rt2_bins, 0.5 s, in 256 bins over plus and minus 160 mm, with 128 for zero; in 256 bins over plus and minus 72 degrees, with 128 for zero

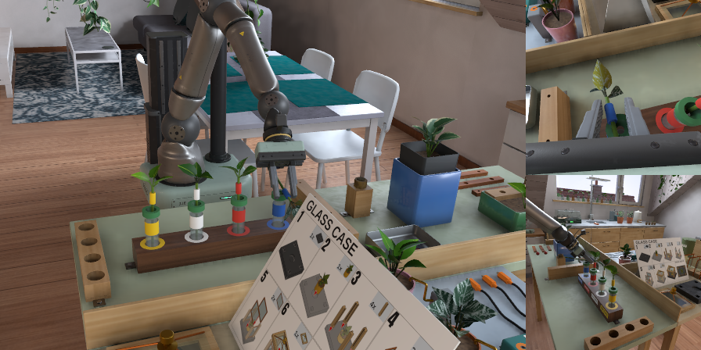R 574 117 145, 71 -12 -70, -16 -99 0, 30. Camera 1649 -369 711, -85 34 -41, 35 93 4

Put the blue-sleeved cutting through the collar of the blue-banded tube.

0 128 129 128 128 128 128 228
